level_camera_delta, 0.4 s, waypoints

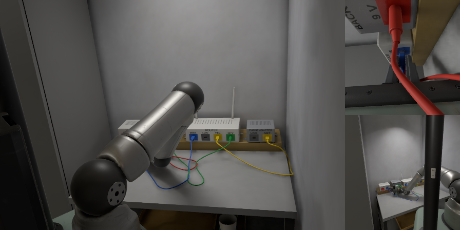R -207 559 1294, -48 0 87, 0 100 -1, 11. Base. Camera 621, -3 34 94, 100 10 0

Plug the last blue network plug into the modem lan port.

R502499511501499500489 B500501500
